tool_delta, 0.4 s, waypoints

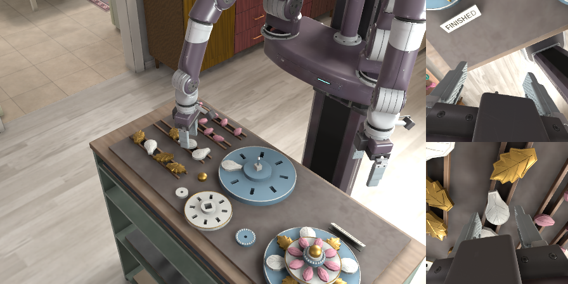R -80 914 1064, 1 100 1, 36 -2 93, 57. L 403 794 802, 0 100 0, -12 0 99, 94. Base. Camera 1834, 0 66 75, 100 0 0

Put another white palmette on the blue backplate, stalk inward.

R500500516500500500500 L500500500 B500500500
